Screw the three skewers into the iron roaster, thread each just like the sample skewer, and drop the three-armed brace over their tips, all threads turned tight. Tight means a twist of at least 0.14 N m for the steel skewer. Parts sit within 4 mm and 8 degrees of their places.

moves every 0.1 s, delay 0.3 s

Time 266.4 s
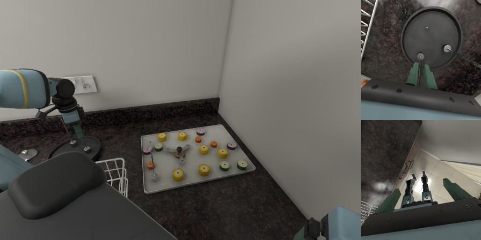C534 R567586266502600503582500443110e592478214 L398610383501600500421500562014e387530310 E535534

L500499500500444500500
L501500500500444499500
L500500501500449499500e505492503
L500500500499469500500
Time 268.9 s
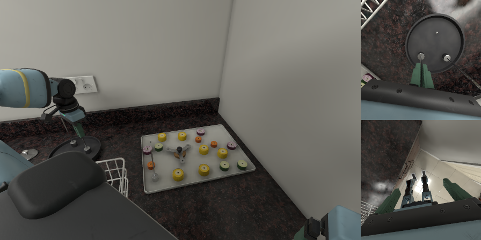C534 R567586266502600503582500443110e592478214 L398610383500600500418500557014e388530311 E535534

hold
L500500500497501502500
L500499501492503506500e501526510
L500500501489504509500e500548513
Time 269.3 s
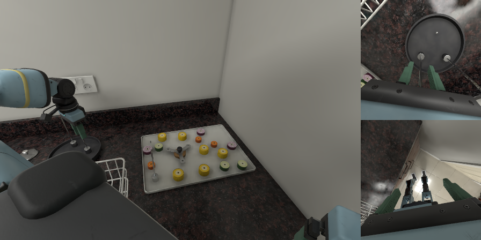C534 R567586266502600503582500443110e592478215 L398610383500600500418501558037e388530311 E535534

L498500501489504510500
L497502501488503511500
L497503500487503511500
L501514499490502508500
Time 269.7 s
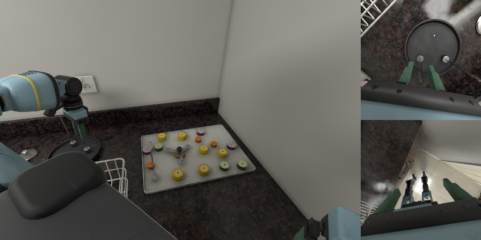C534 R566586265502600503582500443110e592478214 L398610383490599486422500562037e388547315 E535534

L502527500495501505500
L501537500
L500540500
L500533501
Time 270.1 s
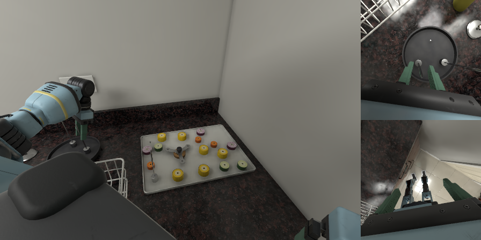C534 R566586265502600503582500443110e592478214 L398617383478594473423501564037e397567321 E535534

L500523501
L500512500
L500505500
hold
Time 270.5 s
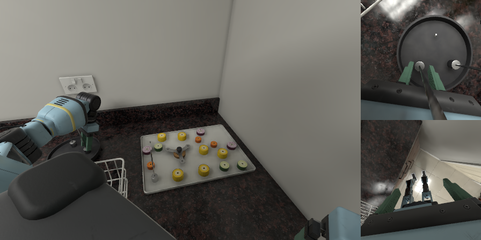C534 R566586265502600503582500443110e592478214 L398631383478594473423501564037e399573322 E535534

hold
hold
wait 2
L500500499
hold
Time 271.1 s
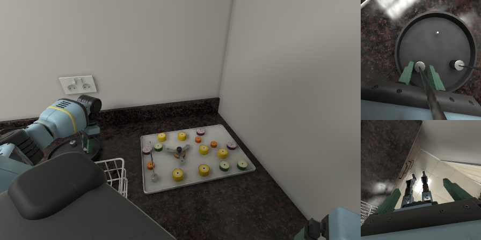C534 R566586265502600503582500443110e592478214 L398632383478594473423500564037e399573322 E535534

hold
L500500500500500500462
L502500498
L504500497e497495498
L502499498
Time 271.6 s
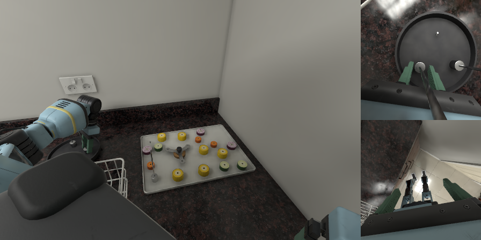C534 R566586265502600503582500443110e592478214 L398632383478594473423500564037e399573321 E535534

hold
hold
hold
hold
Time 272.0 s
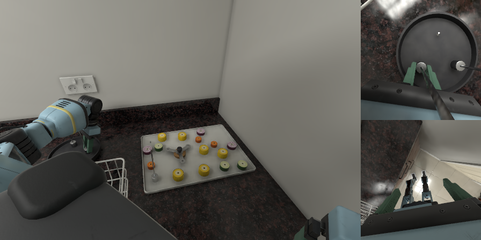C534 R567586266503600503582500443110e593478214 L399632382478594473423500564025e399572321 E535534

L502499498500507500500
L502499498500513500500
L502500498499514500500
L502500498499514500500
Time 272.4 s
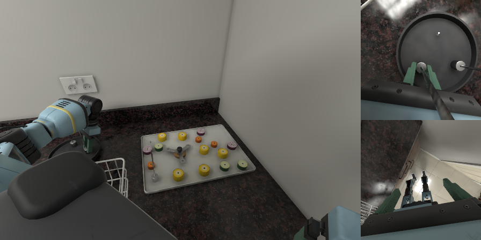C534 R567586266502600503582500443110e593478214 L399632382477594473424500565025e398571321 E535534

L503500497499515500500
L503500497499516500500
L503500497499516500500
L503500497499514500500
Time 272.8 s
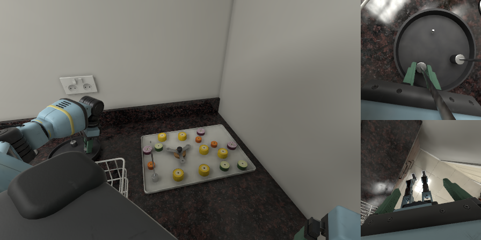C534 R567586266502600503582500443110e593478214 L399632382471594480442500581025e396569319 E535534

L503500497499509499500
hold
hold
hold
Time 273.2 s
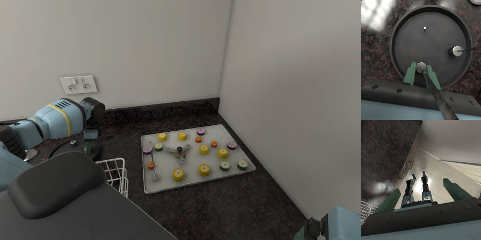C534 R567586266502600503582500443110e593478214 L399632382468593485456499590025e393566318 E535534

hold
R500496499501500500500 L501499499500500500500
hold
hold
hold
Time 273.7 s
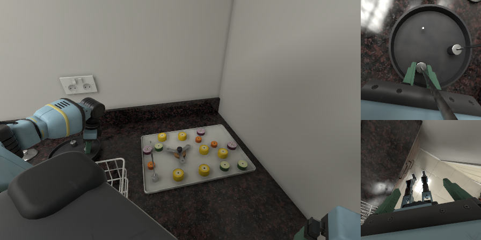C534 R567585266502600503582500443110e592478213 L399632382468594486457499590025e393566318 E535534

R500496499501500499500 L500500500
hold
hold
hold
L500500500500500500513
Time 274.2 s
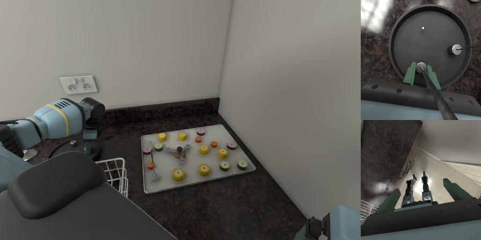C534 R566584265503600505582500443110e592477212 L399632383468594486457499590025e393566318 E535534

hold
hold
hold
L500499500
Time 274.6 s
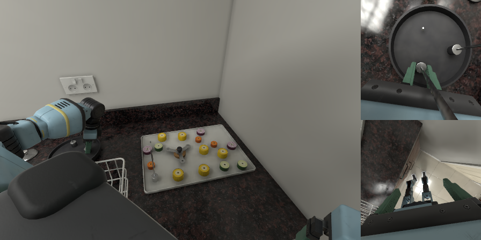C534 R567584265503600505582500443110e592477212 L399632383468594486457499590038e393566318 E535534

L501496500499501500500e500493502
Le500489503
hold
Le500491502
hold
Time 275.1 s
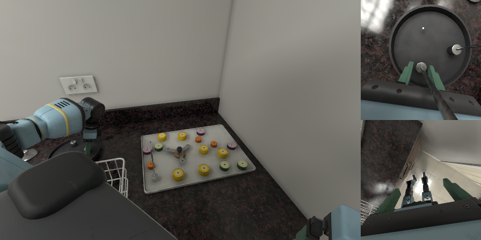C534 R566584265503600505582500443110e592477212 L399631383468593485458500591038e393564319 E535534

L499500500e500491501
Le500491501
hold
L500501499e500495501
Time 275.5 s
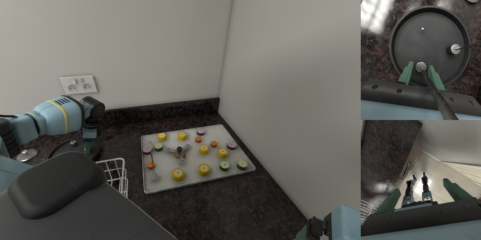C534 R566584265503600505582500443110e592477212 L399631383468593485458500591038e393561320 E535534

Le500494501
L500500500500500499500
Le500495500
hold
